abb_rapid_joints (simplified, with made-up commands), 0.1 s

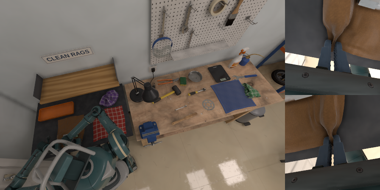R joints 84 -4 -99 97 -97 81 -58, 309 110 14, 0 1 -100, -33 -94 -1, 6. L joints 61 65 -72 122 75 -90 37, 368 266 14, 0 1 -100, -33 -94 -1, 8. Torso joints 424. Base. Camera -163 -303 1218, 41 -23 -88, -55 -83 -4
T_ROB_R: MoveAbsJ [84.3,-4.3,-99.2,97.4,-96.9,81.3,-58.1], v10, fine, tool0;
T_ROB_R: g_MoveTo 5.9;
T_ROB_L: MoveAbsJ [60.9,64.7,-72.2,122.2,74.7,-89.5,36.5], v10, fine, tool0;
T_ROB_L: g_MoveTo 7.7;
Set_torso [424.3];
Set_base [0.0,0.0,0.0];

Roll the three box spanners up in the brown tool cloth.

T_ROB_R: MoveAbsJ [84.0,-4.7,-99.5,96.8,-97.1,81.1,-58.3], v30, fine, tool0;
T_ROB_R: g_MoveTo 1.0;
T_ROB_L: MoveAbsJ [60.6,64.5,-72.4,122.3,74.3,-89.3,36.9], v20, fine, tool0;
T_ROB_L: g_MoveTo 6.7;
Set_base [-0.1,0.0,0.0];
